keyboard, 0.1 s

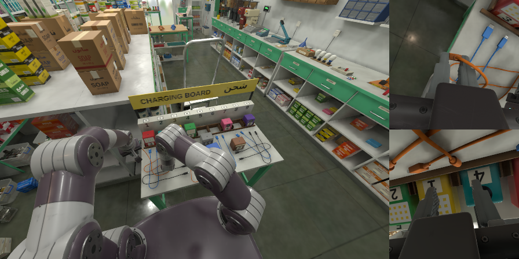R -158 718 497, -10 51 85, -99 -3 -11, 50. L -340 634 392, -19 94 27, 84 1 54, 16. Base. Camera 772, 0 74 67, 100 0 0

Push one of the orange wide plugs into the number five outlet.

R> a1 f1 q1 L> x16
